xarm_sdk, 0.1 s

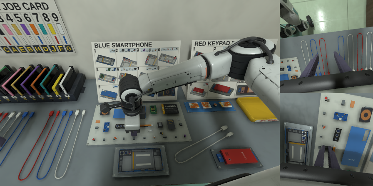R 396 -61 14, 1 -1 -100, 98 -21 1, 13. L 397 365 165, 0 0 -100, 20 98 0, 60. Base. Camera 147 -21 520, 66 -18 -73, -26 -97 0
right.set_servo_cartesian([396.1, -61.3, 14.4, 179.6, 0.4, 77.9])
right.set_gripper_position(89)
left.set_servo_cartesian([396.6, 364.6, 165.5, -179.9, -0.1, 168.6])
left.set_gripper_position(395)
base.move(0.0, 0.0, 0.0)

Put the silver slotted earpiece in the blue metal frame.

right.set_servo_cartesian([395.1, -61.0, 23.4, 179.6, 0.3, 77.9])
right.set_gripper_position(66)
left.set_servo_cartesian([396.8, 364.4, 165.4, -179.9, -0.1, 168.6])
